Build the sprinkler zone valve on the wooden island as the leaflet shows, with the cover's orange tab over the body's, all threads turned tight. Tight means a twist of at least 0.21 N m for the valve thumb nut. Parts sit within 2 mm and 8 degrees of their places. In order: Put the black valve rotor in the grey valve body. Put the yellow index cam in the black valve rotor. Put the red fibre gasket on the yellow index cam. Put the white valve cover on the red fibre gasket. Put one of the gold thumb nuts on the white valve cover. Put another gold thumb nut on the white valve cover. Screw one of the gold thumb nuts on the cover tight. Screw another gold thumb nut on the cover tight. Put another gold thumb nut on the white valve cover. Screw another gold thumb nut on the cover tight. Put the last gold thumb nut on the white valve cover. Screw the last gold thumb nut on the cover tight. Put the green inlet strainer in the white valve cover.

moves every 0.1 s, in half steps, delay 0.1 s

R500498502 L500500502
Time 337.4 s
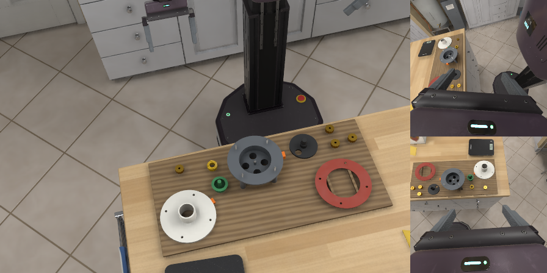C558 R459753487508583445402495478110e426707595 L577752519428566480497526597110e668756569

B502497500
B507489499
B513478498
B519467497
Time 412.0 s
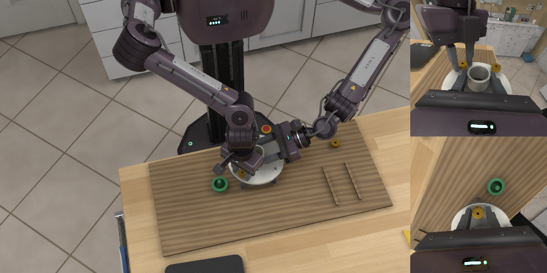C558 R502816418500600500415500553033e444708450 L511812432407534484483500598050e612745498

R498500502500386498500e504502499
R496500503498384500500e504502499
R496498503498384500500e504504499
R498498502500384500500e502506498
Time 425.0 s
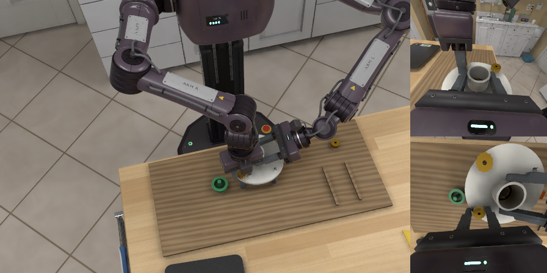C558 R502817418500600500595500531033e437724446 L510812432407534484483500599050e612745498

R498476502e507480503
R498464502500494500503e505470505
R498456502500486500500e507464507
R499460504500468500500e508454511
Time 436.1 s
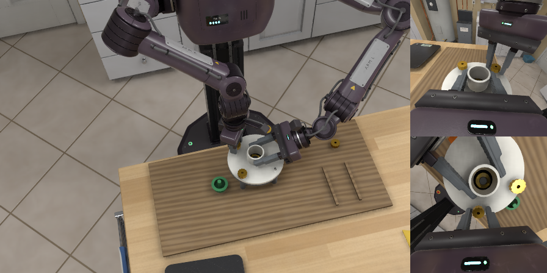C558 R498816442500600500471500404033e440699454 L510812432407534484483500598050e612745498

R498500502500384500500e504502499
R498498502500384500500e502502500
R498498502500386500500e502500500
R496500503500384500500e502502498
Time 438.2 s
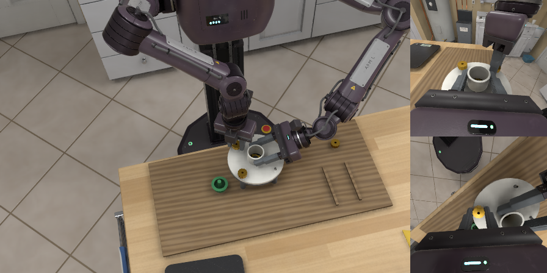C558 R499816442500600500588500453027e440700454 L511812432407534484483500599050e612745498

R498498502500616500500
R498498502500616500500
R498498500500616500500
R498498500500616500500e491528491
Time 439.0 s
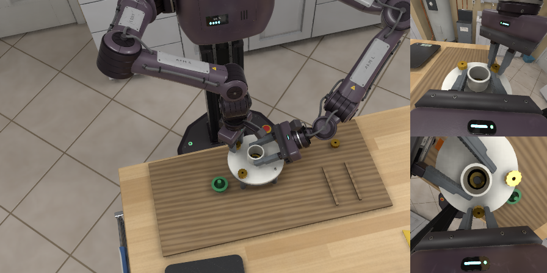C558 R499816442500600500435499424027e432714449 L511812431408534484482500598050e612745498

R498498502500616500500
R498498502500616500500e497518496
R498498502500616500500e502502500
R498498502500616500500
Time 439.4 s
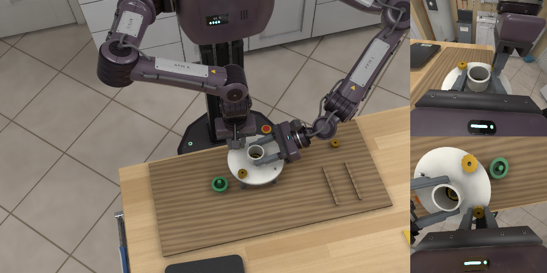C558 R499816442499600500400499504027e431719447 L511812431408534484482500598050e612745498

R498498502500616500500e502500500
R498498500500616500500e502498500
R498498502500616500500e502498500
R498498502500616500500e502500500
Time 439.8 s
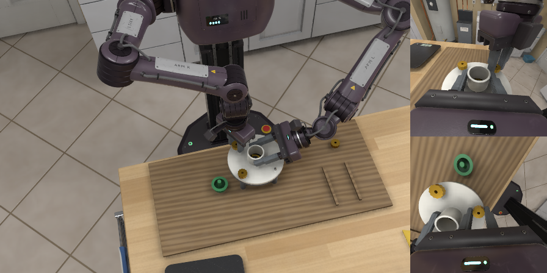C558 R499816442500600500450500587027e431719447 L511812431407534483482500598050e612745498

R498498502500616500500e502500500
R498498502500616500500e502500500
R498500502500616500500e500508498
R498500502500608500510e502500500
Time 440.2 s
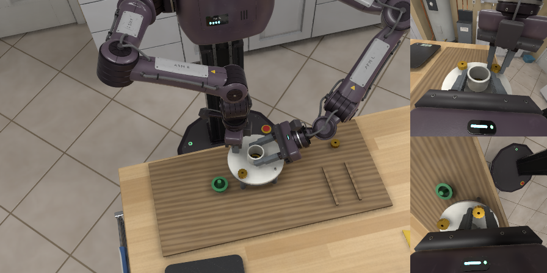C558 R499816442500600500537500593027e430719447 L511812431407534484482500598050e612745498

R498498502500566500506
hold
hold
R496500503500500500500
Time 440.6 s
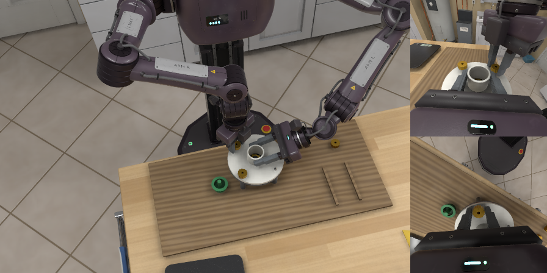C558 R499816442500600500570500571037e431719447 L511812432407534484483500598050e612745498

hold
hold
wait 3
R498498502500450500500e504486501
R498498502500400500500
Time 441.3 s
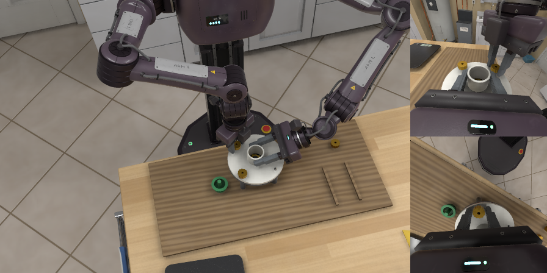C558 R499816442500600500570500571033e431719447 L511812432407534484483500598050e612745498

R498498502500386500500e513472506
R498498502500384500500
R498498502500384498500e513472508
R498498502500384498500
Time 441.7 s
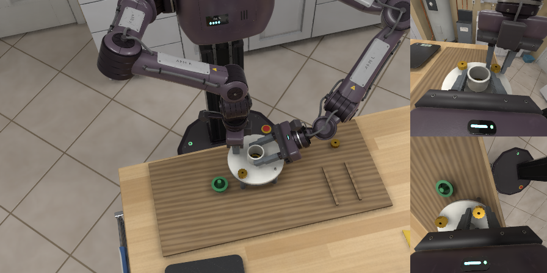C558 R499816442500600500484500599033e434711449 L511812432407534484483500598050e612745498

R496498503500384500500
R496498503498386500500e520470509
R498498502500384498500
R498498502500384498500
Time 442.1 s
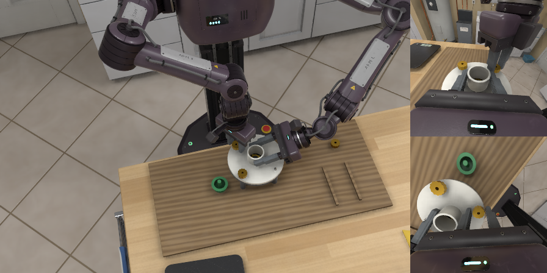C558 R499816442500600500413500550033e437704452 L511812432407534484483500598050e612745498

R498500500500384500500e524470515
R498500500500384500500e515484508
R498498502498386498500
R496498503500386498500e500502500
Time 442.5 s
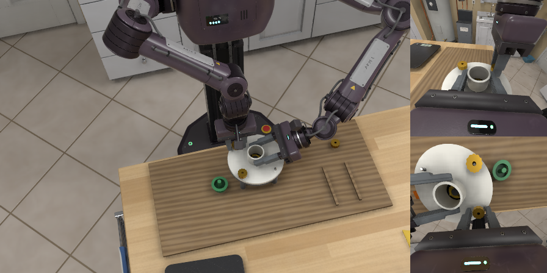C558 R499816442499600500404499473033e440701453 L511812432407534484483500598050e612745498

R496498503500384500500e497506496
R498500502500384500500e502502498
R498498502498384498500e502502500
R498498502500384498500e502498502
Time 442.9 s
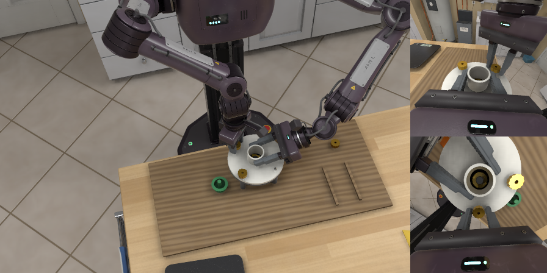C558 R499816442500600500460500408033e440700454 L511812432407534484483500598050e612745498

R496498501500384500500e502504498
R496498501500384500500e502504498
R498500502500384500500e504502499
R498500502498384500500
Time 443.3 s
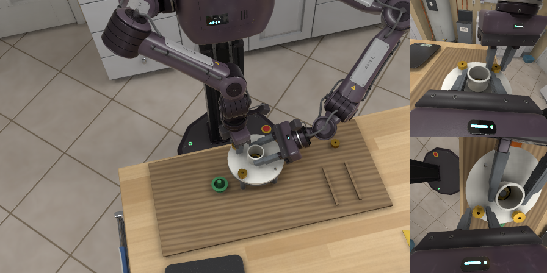C558 R499816442500600500547500412033e440700454 L511812432407534484483500598050e612745498

R498498502500384498500
R499498504500392500500
R496498503500434500500
R496498503500478500500
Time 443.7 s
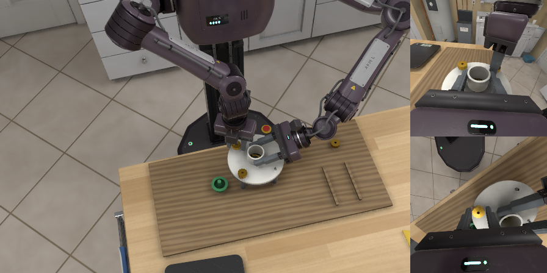C558 R499816442500600500599500485033e443695457 L511812432407534484483500598050e612745498

hold
hold
R498500502500502500467
hold
